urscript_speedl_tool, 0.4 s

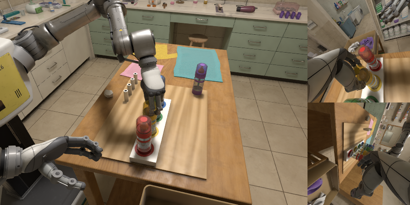R -157 445 262, 89 42 -19, 13 16 98, 78, tips 11 4 134, 24 98 135, 6 98 135, -12 99 132. L -2 467 532, 0 100 0, -41 0 91, 46, tips 13 -18 134, 27 -80 135, 6 -80 134, -12 -46 60. Base. Camera 1499, 1 64 77, 100 -2 0

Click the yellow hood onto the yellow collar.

speedl(in_tool([0.000, 0.000, -0.001, 0.00, 0.00, 0.00]), a=5) # right
rq_move(63) # right
set_thumb([0.000, 0.000, 0.000]) # right
set_index([0.000, 0.000, 0.000]) # right
set_middle([0.000, 0.000, 0.000]) # right
set_ring([0.000, 0.000, 0.000]) # right
speedl(in_tool([0.002, 0.002, -0.001, 0.01, 0.00, 0.02]), a=5) # left
rq_move(171) # left
set_thumb([-0.010, 0.106, 0.033]) # left
set_index([0.007, -0.054, 0.012]) # left
set_middle([-0.001, -0.047, 0.015]) # left
set_ring([0.000, 0.000, 0.000]) # left
set_base([0.000, 0.000, 0.000])
